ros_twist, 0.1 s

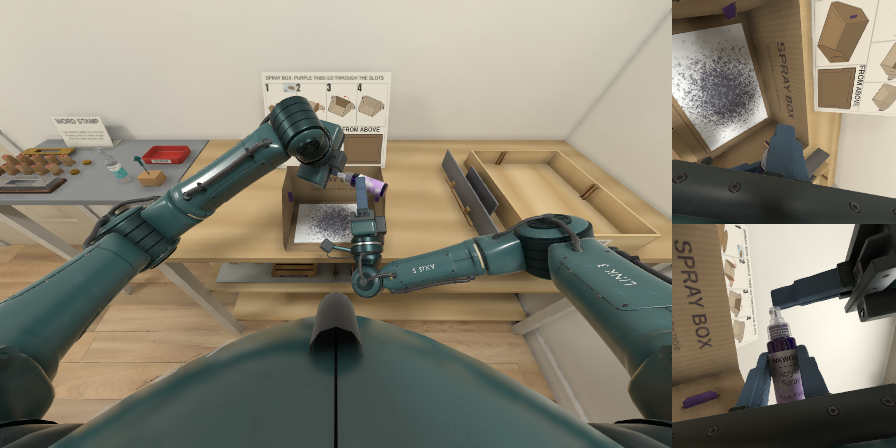R 507 -57 942, 88 5 47, -47 19 86, 29. L 541 5 962, 61 -23 -76, 67 -37 65, 0. Base. Head 0 49. Camera 108 0 1267, 66 0 -75, 0 -100 0

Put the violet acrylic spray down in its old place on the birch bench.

right_twist: {linear: {x: 0.000, y: 0.000, z: 0.000}, angular: {x: 0.00, y: 0.00, z: 0.00}}
right_gripper: {position: 0.000}
left_twist: {linear: {x: 0.022, y: 0.054, z: 0.000}, angular: {x: 0.00, y: 0.00, z: 0.00}}
left_gripper: {position: 0.000}
cmd_vel: {linear: {x: 0.000, y: 0.000}, angular: {z: 0.00}}
head: {pan: 0.00, tilt: 0.00}
